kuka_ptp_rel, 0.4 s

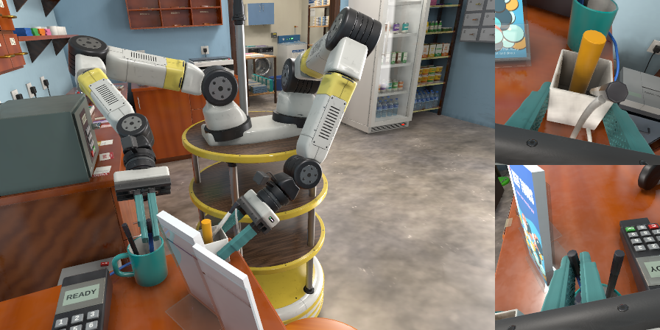R joints -84 -62 -110 126 24 -23 79, 596 -434 908, 84 -1 -54, 4 -100 7, 9. L joints -10 65 18 103 100 29 13, 548 -293 809, 6 -85 -53, -100 -8 0, 62. Camera 1156 -403 1270, -88 27 -40, 32 95 -5

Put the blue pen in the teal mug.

R: PTP_REL {A1 0.02, A2 -0.40, A3 -0.11, A4 0.07, A5 -0.27, A6 -0.22, A7 -0.12}
R: GRIP(26.2)
L: GRIP(54.9)
